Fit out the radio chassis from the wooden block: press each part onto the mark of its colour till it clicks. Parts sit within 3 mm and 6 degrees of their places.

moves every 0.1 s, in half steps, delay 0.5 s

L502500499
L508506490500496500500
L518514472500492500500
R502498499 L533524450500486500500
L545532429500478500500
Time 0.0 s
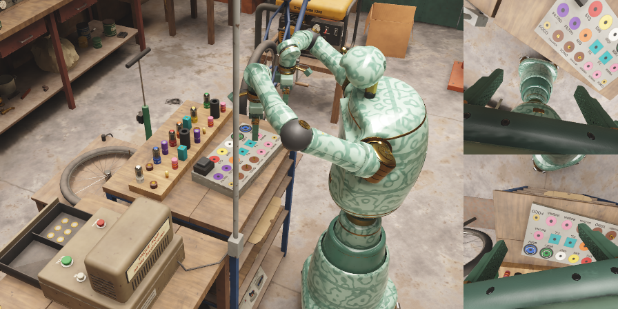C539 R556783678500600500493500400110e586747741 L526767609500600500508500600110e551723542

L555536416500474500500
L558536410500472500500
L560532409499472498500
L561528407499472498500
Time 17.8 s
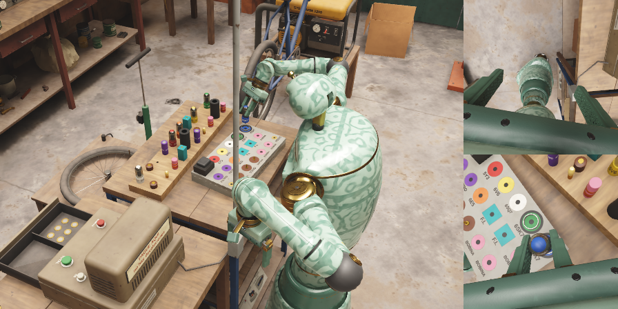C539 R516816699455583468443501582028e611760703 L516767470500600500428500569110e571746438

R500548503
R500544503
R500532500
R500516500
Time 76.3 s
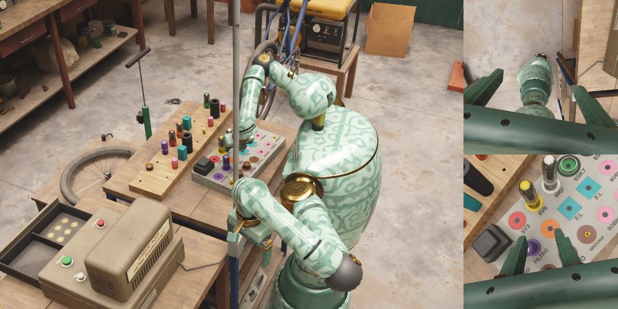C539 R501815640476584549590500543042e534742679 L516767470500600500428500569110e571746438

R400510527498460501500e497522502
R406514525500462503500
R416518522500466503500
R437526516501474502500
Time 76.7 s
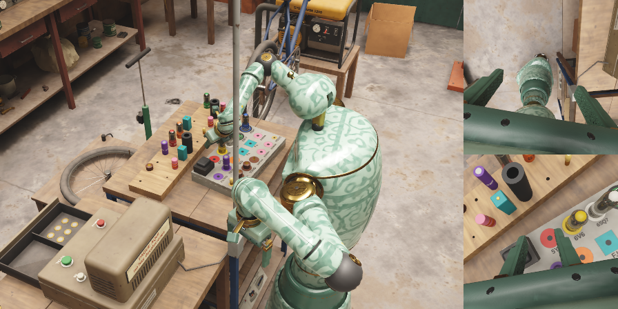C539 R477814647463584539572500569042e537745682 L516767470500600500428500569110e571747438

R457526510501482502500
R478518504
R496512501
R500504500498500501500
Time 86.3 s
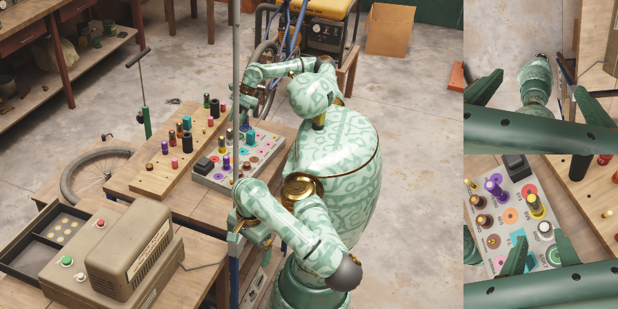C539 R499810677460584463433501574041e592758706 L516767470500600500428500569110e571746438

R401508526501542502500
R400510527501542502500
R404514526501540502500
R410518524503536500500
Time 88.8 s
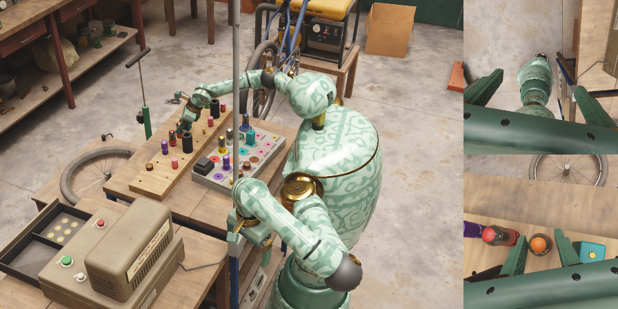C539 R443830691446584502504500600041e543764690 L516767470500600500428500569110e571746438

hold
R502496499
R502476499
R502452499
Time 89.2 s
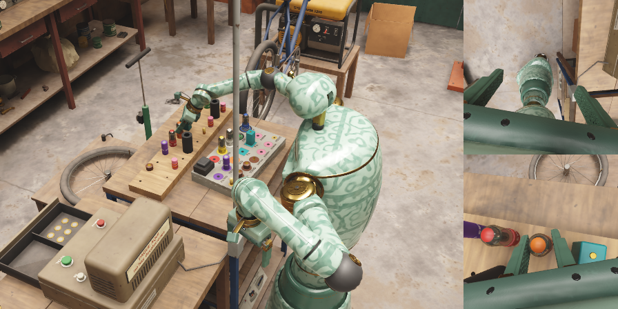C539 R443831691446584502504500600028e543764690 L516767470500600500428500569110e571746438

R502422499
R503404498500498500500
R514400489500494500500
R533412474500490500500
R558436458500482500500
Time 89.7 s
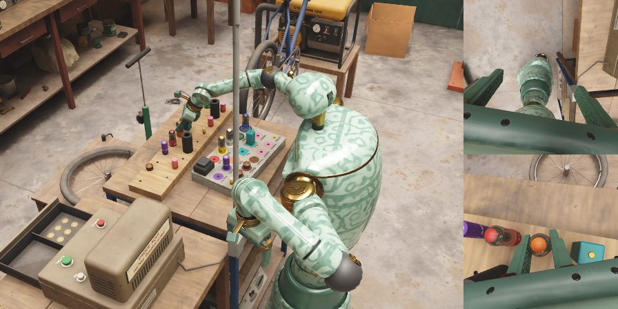C539 R443828691446584502504500600028e543763690 L516767470500600500428500569110e571746438

R579458439499476498500
R590474430499472498500
R592482429499470498500
R593486428499470498500e567494521
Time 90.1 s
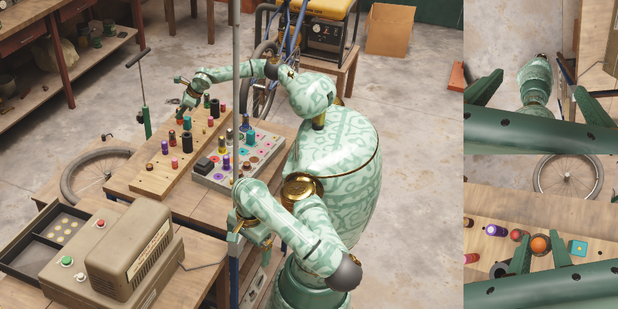C539 R446807688445584500500500600028e549752693 L516767470500600500428500569110e571746438

R593488428499470498500e565492518
R595492427499470498500
R595496427499470498500
R593496428499470498500
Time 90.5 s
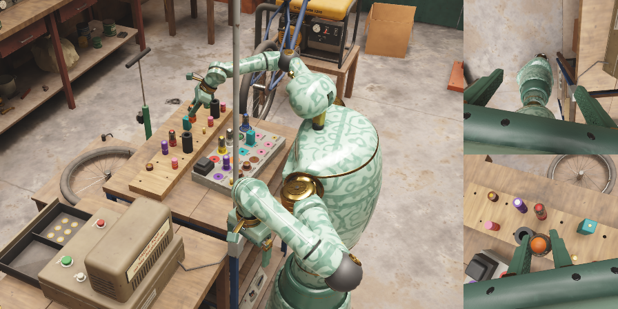C539 R461800677446584492485499599028e560749699 L516767470500600500428500569110e571746438

R593502428499470498500
R590516430499472498500
R581532438499474498500
R551560461499484498500
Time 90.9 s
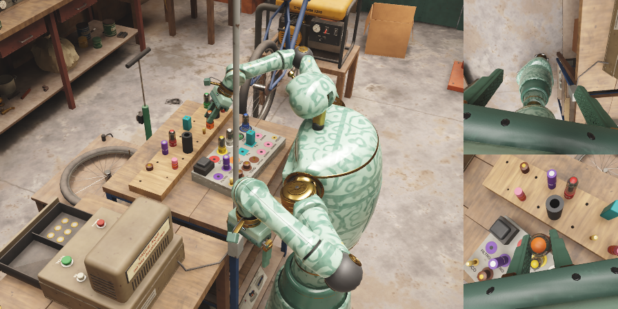C539 R483797661449584480462499593028e576748704 L516767470500600500428500569110e571746438

R519582485
R502578499e490518500
R500558500e493510501
R503530500
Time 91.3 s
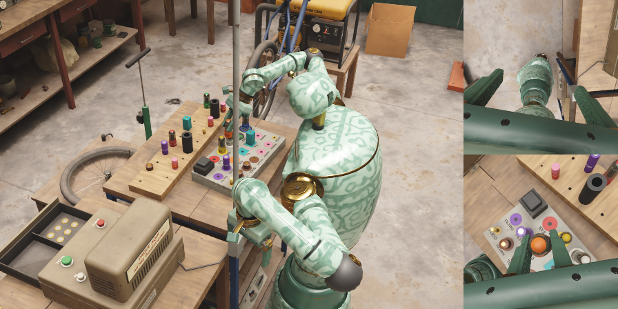C539 R501800647454584470445500583028e586752705 L516767470500600500428500569110e571746438

R503510500
hold
hold
R498520501
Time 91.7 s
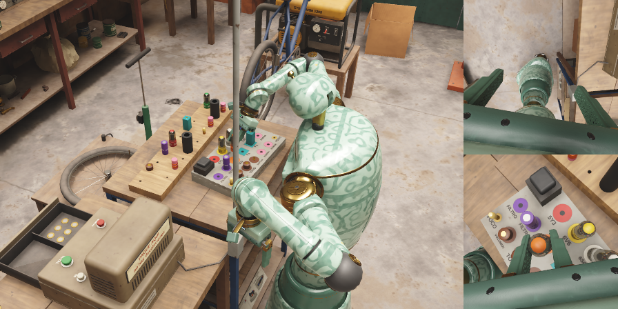C539 R503815645456584468442501582028e585756706 L516767470500600500428500569110e571746438

R496542501
R496548501
R498538501
R501522502
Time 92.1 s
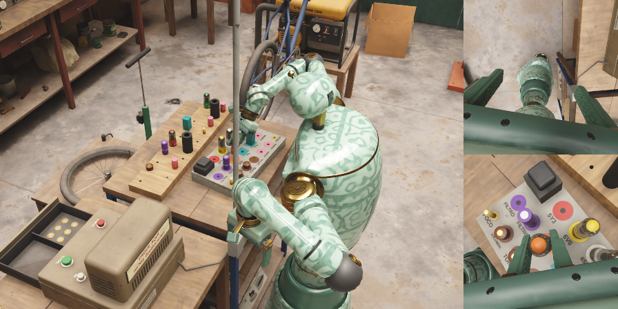C539 R503816645456584469443501582028e585756706 L516767470500600500428500569110e571746438

hold
hold
hold
R498518501
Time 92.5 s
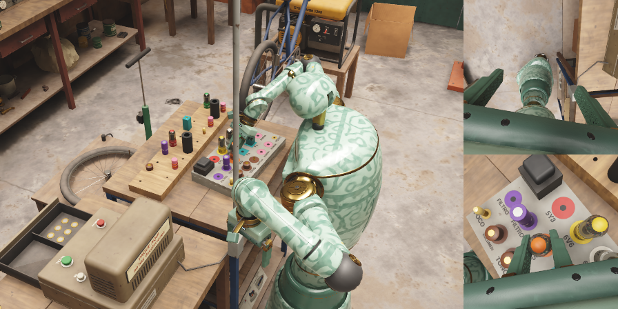C539 R503824645456584468442501582028e583759706 L516767470500600500428500569110e571746438

R497528500
R496530498
R496526498
R497518500
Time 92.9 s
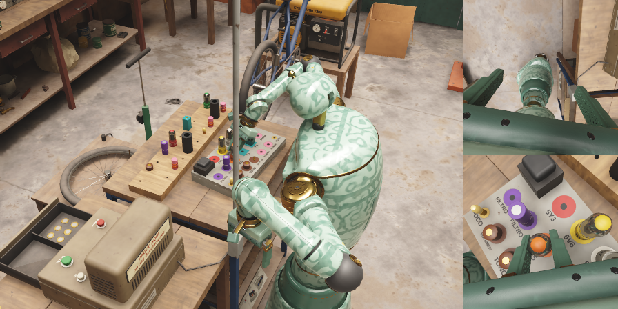C539 R503825645456584468442501582028e583759706 L516767470500600500428500569110e571746438

R498512501
hold
R497510500
R497510500502500499500
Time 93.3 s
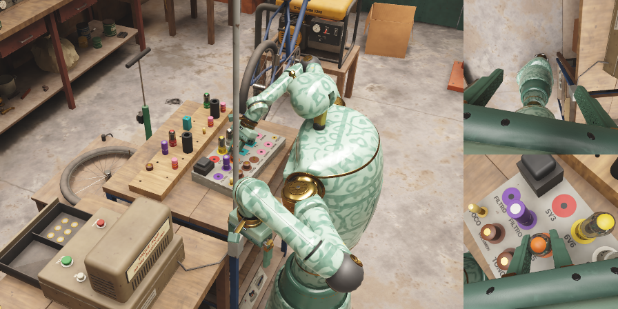C539 R503826645455584469442500582028e582760706 L517767470500600500428500569110e571746438

hold
hold
R498502501
R501496502
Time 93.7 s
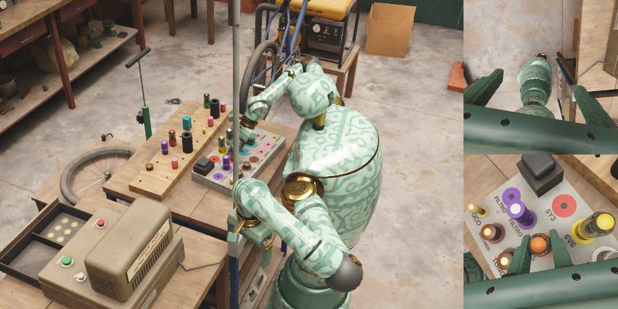C539 R503826645455583468442500582028e583760706 L516767470500600500428500569110e571746438

R501494502
hold
hold
R501494502500500500510
R501494502500500500509
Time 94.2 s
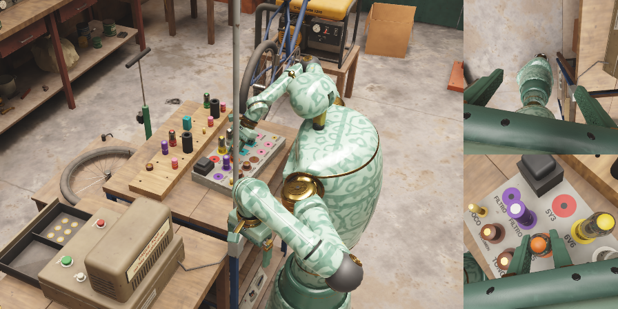C539 R503826645455584468442500582028e583760706 L516767470500600500428500569110e571746438

hold
hold
R500490500
R500468500
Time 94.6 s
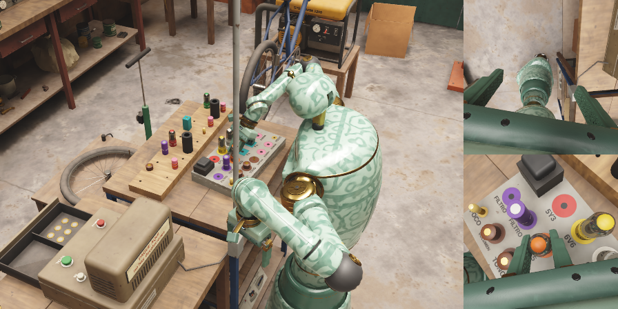C539 R503826645455584468442500582028e583760706 L516767470500600500428500569110e571746438

R499438498e508474501
R495414496500502500500
R468424494500508500500
R427460491502518499500
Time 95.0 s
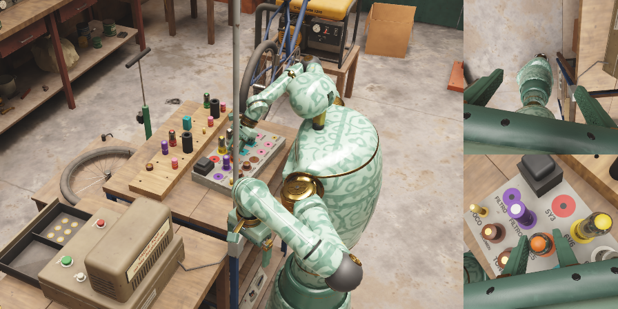C539 R503825645455584468442500582037e583759706 L516767470500600500428500569110e571746438

R395494488502524499500
R383510486500528500500
R386518487498530501500e391494460
R389522487498530501500e396500454
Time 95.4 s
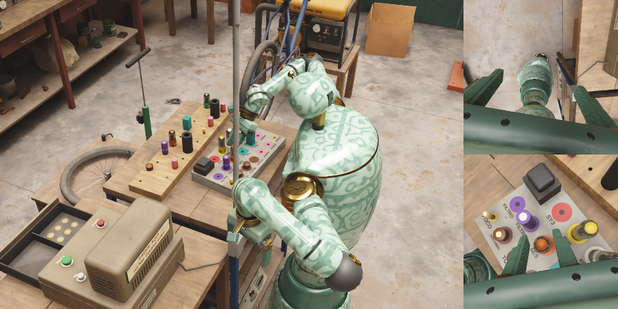C539 R502811645455584469444500583037e583754705 L516767470500600500428500569110e571746438

R389526490501528502500e402504449
R389530490501528502500
R395536488501526502500
R403538489501524502500
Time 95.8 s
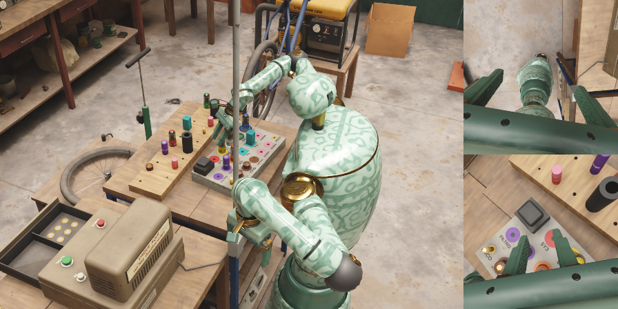C539 R481810642451584477459500591037e561751699 L516767470500600500428500569110e571746438

R421540493501520502500
R446538496500514503500
R472528499500508503500
R491514502
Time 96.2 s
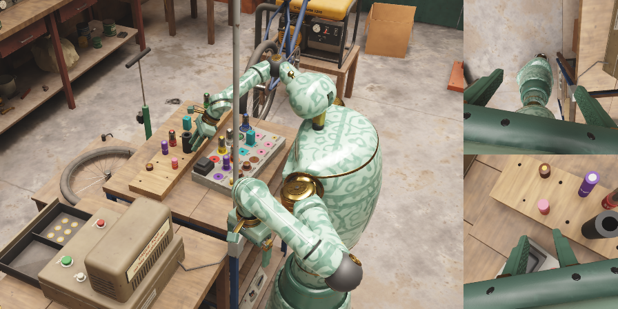C539 R458816639448584488478500597037e541753688 L516767470500600500428500569110e571746438

R498504501
hold
hold
hold
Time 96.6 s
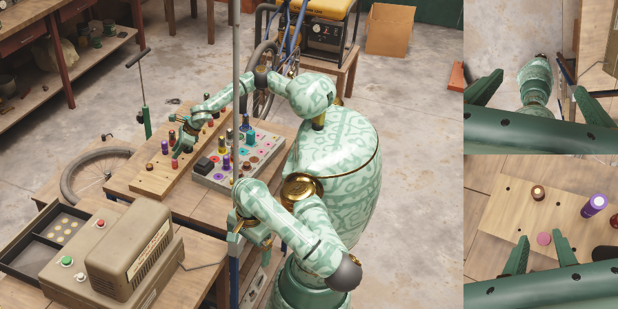C539 R444823637447584494489500599037e532757680 L516767470500600500428500569110e571746438

hold
R503500500
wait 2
R500500500
hold
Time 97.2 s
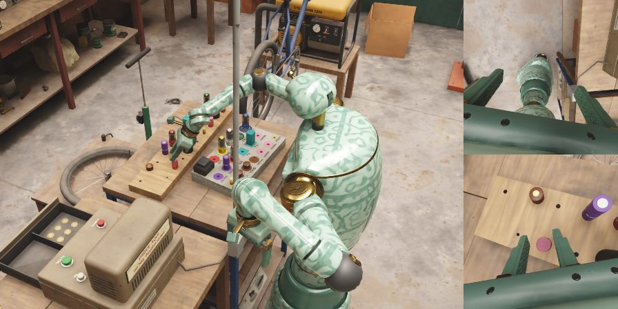C539 R442825638446584494490500600037e532759679 L516767470500600500428500569110e571746438

R500502500
R500518500
R500536500
R500544500
R500540500
R503530500
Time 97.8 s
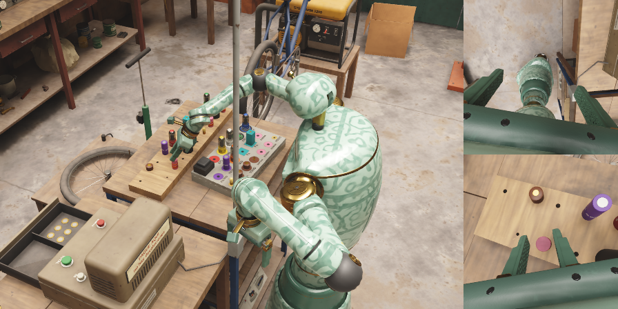C539 R442825638446584494490500600037e532759679 L516767470500600500428500569110e571746438

R503516500
hold
R500500500
R500500500500500500463
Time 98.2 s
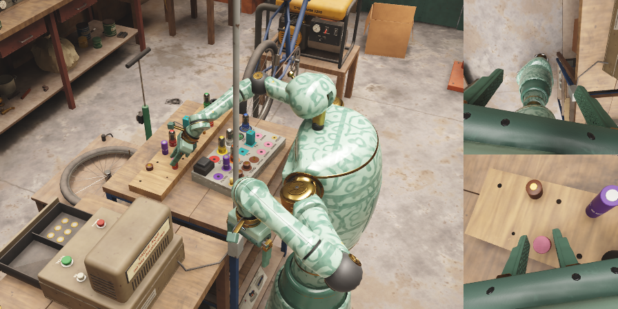C539 R442832638446584494490500600037e531763678 L516767470500600500428500569110e571746438

hold
hold
hold
R500496500
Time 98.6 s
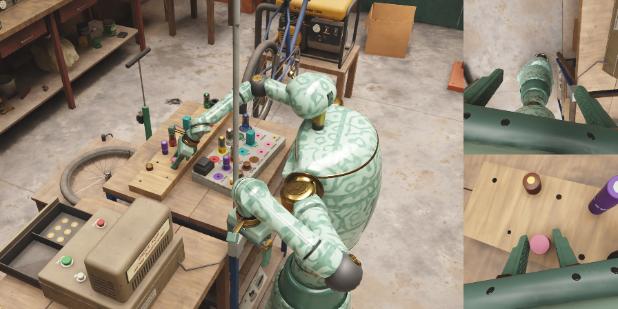C539 R443835638446584494490500600037e531765678 L516767470500600500428500569110e571746438

R500476500
R503450500
R517428502500496500500
R535418506500488500500e533444533
R565430513500474500500
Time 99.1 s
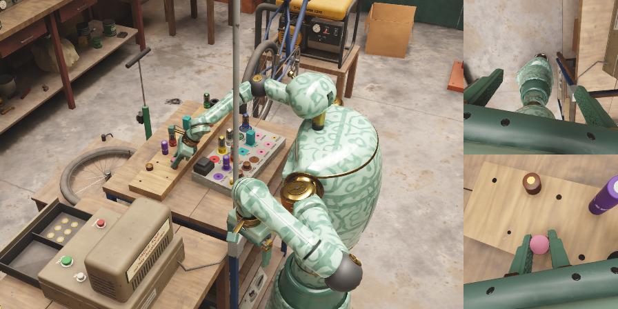C539 R442835638446584494490500600024e531765678 L516767470500600500428500569110e571746438

R592448517499464498500
R606462522499460498500
R608468522499460498500
R610472521499458498500
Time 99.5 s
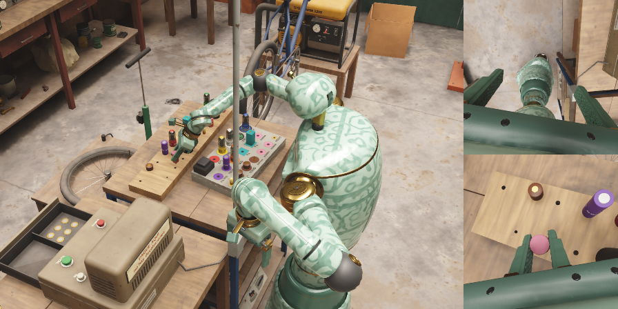C539 R446822638446584493487500599024e534757682 L516767470500600500428500569110e571746438

R610472521499458498500
R610474521500458500500
R608476522500458500500
R608478522499458498500
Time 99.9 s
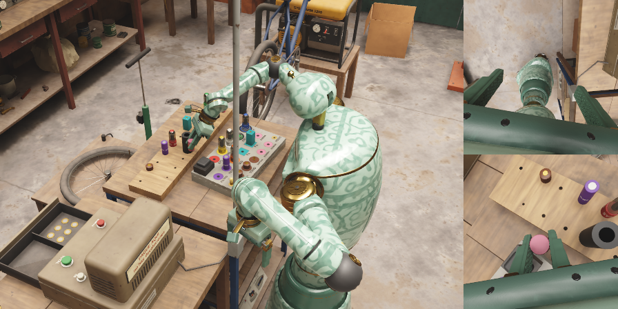C539 R466813643449584479461500592024e553752696 L516767470500600500428500569110e571746438

R610478521499458498500
R610480521499458498500
R611482523500458497500
R611486523500458497500
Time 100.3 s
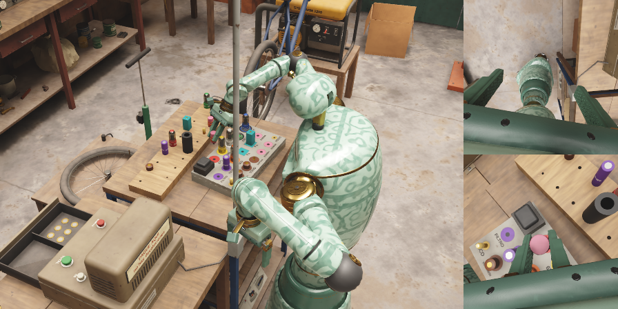C539 R485808647456583467439499579024e569752702 L516767470500600500428500569110e571746438

R608492522500460500500
R597512521499464498500
R580538519499470498500
R547568512499480498500
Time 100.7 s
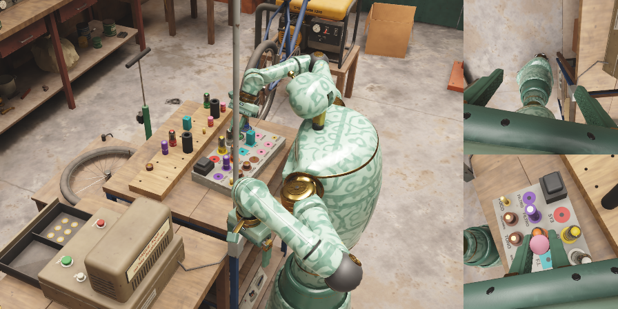C539 R511803653469584455417500556024e595757706 L516767470500600500428500569110e571746438

R516586505
R501578502
R500556500
R500528500
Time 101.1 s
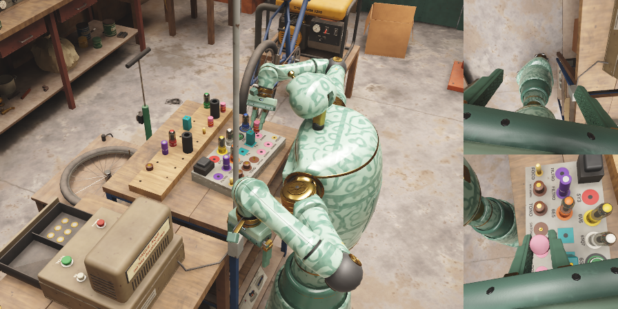C539 R531805657482584448406500533024e612762703 L516767470500600500428500569110e571746438

hold
hold
hold
hold
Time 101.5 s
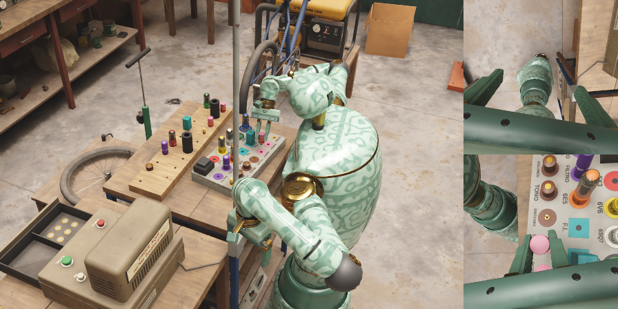C539 R533820658484583447404501529024e612763703 L516767470500600500428500569110e571746438

R501518502
R501538502
R500544500
R500536500
R500522500
hold
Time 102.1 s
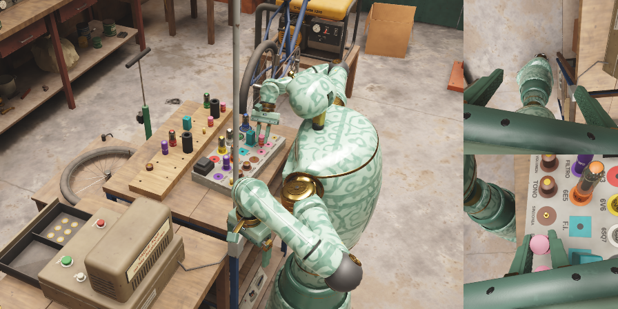C539 R533822658484584448404500530024e612763703 L516767470500600500428500569110e571746438

hold
hold
R499510498
R499520496
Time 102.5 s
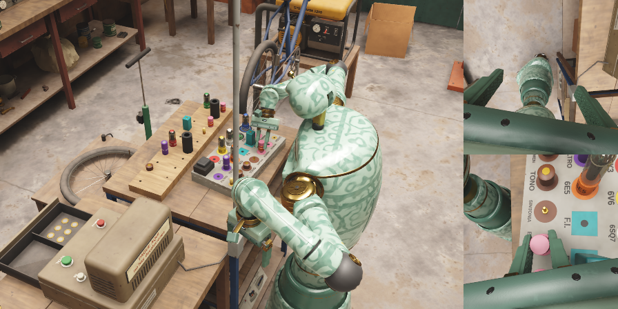C539 R533831658484584447404501529024e609763704 L516767470500600500428500569110e571746438

R499526496
R499528496502502499500
R498520497
R499512498
R499510498
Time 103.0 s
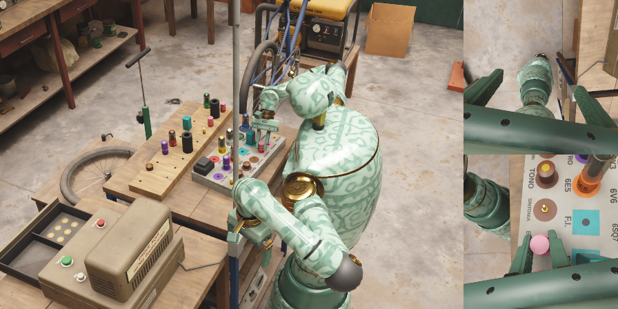C539 R533831658484584448404500529024e609763704 L516767470500600500428500569110e571746438

hold
hold
R500502500
R500494503
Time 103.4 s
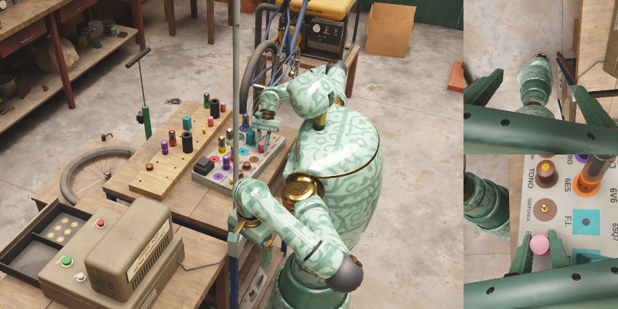C539 R533831658483584448405500530024e609764704 L516767470500600500428500569110e571746438

hold
hold
R500492503500500500510
R500492503500500500509
hold
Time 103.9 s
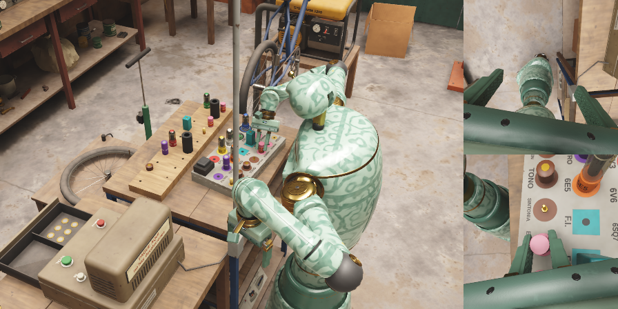C539 R533831658483584448405500530024e610764703 L516767470500600500428500569110e571746438

hold
R500498500
R502478499
R499456498
R489434506500504500500
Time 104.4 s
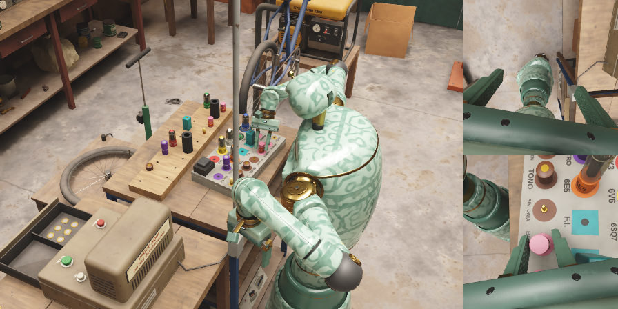C539 R533830658483584448405500530033e610763703 L516767470500600500428500569110e571746438

R474424515499510498500
R446440532499522498500
R421466546500532500495
R408482554500538500500
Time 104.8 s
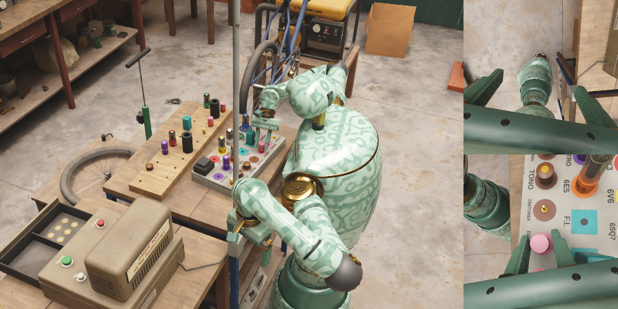C539 R533829658483584448405500530033e611763703 L516767470500600500428500569110e571746438

R406488555500538500500
R406492555500538500500
R407494557500540500500e442486507
R407498557501540502500e441484502
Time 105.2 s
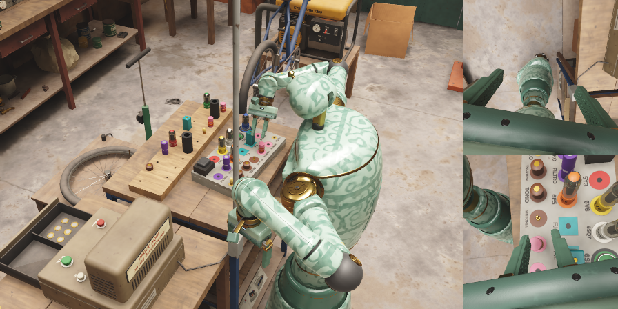C539 R527815662479584449408500538033e610762704 L516767470500600500428500569110e571746438

R408500558501540502500
R408504558501540502500
R408506558503540500500
R408512558503540500500
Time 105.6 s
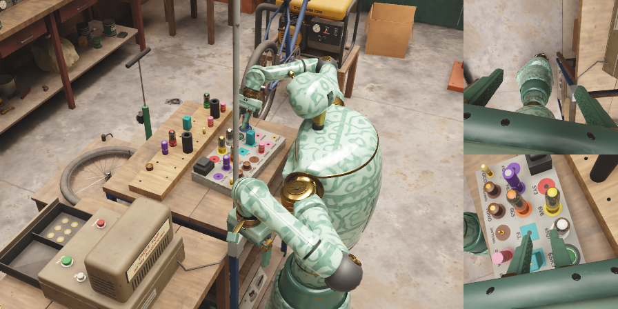C539 R505812674466584457423501564028e595760706 L516767470500600500428500569110e571746438

R414522556501538502500
R438548540501528502500
R467568523501516502500
R489568511
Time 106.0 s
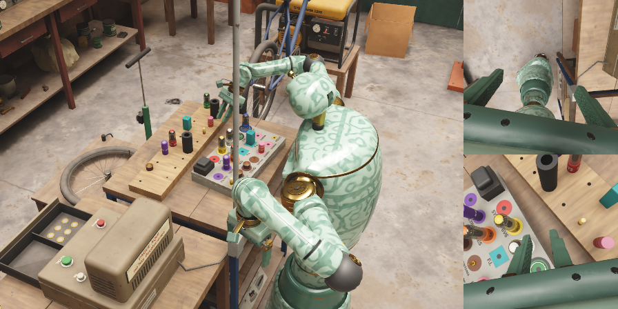C539 R486812686455584469444501583028e581758705 L516767470500600500428500569110e571746438

R498554504
R501530502
hold
hold
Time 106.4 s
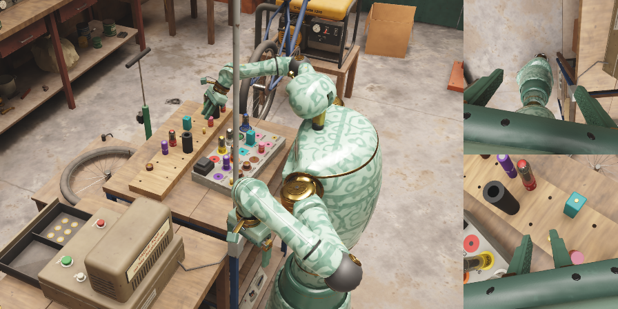C539 R471819695450584480464501593028e570761703 L516767470500600500428500569110e571746438

hold
R500526500e490502497
R498548501e486512495
R498544501
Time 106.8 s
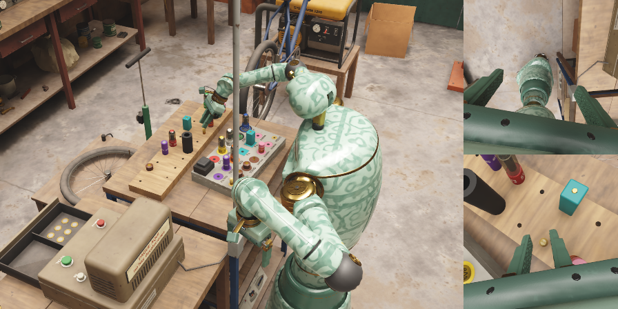C539 R470828696449584481465500594028e569764703 L516767470500600500428500569110e571746438

R501524502
R502508499
hold
R500500500
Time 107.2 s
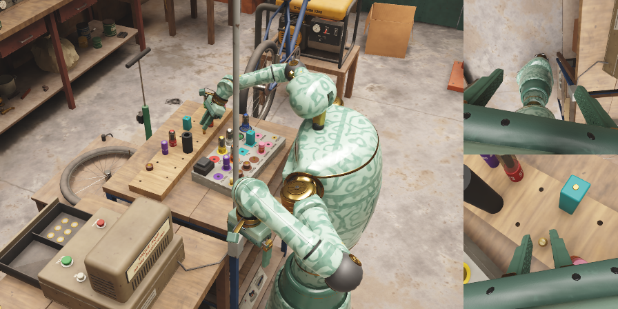C539 R470833696449584481465500594028e567765702 L516767470500600500428500569110e571746438

R500500500500500500472
hold
hold
hold
